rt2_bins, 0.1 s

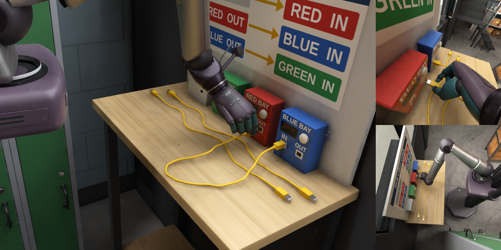R 608 22 933, 42 7 -90, 15 -99 0, 2, tips 17 35 124, 17 59 125, 6 45 63, -10 42 56, -22 42 51. Base. Camera 90 -689 1413, 38 79 -48, 91 -41 5

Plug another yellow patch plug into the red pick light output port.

0 131 129 128 128 128 128 255 128 128 128 128 128 128 128 128 128 128 128 128 128 128 128 128 128 128
